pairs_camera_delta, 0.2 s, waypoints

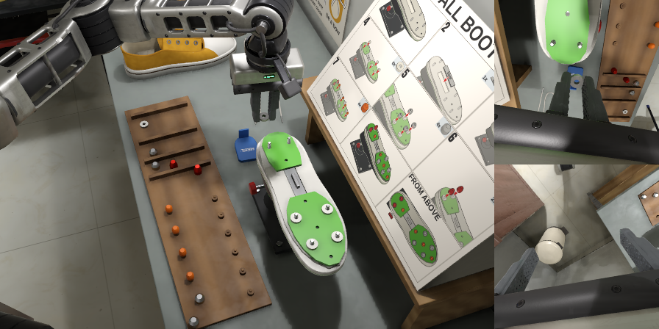R -147 245 464, 0 61 79, 9 -79 61, 110. L 29 -90 911, -1 61 79, -99 12 -10, 17. Base. Camera 873, 0 -61 -79

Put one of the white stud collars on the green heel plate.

R: position x=+0 y=+1 z=+0 rotation rx=+0.1 ry=+0.0 rz=+0.1 | L: position x=+44 y=+20 z=-7 rotation rx=+0.0 ry=+1.0 rz=+0.5 grip=-17 | base forward=+0 left=+0 turn_left=+0.0
